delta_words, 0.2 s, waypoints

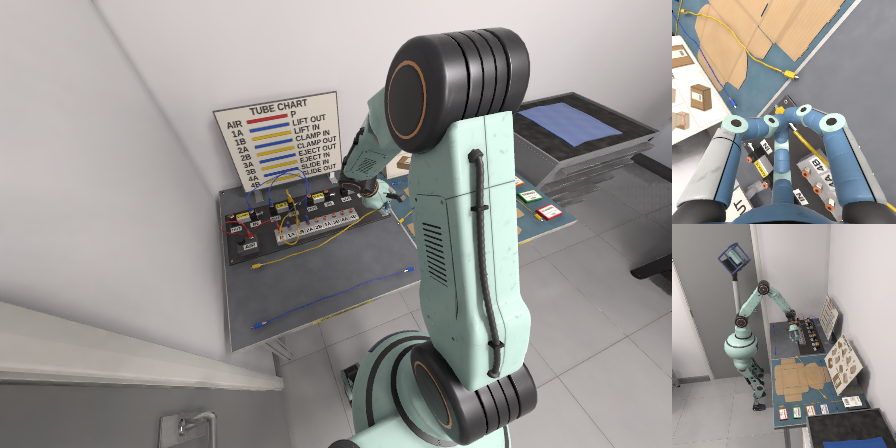R 174 583 521, 51 81 30, -70 59 -42, 0, tips 0 -3 140, 10 2 144, -10 2 144. Base. Head -20 53. Camera 709, 0 80 60, 100 0 0

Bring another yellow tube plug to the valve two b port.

R left 37 up 42 away 3 tipnear 7 cw 5 tipleft 13 open 31t500519486i467484470m534484469 B500500500
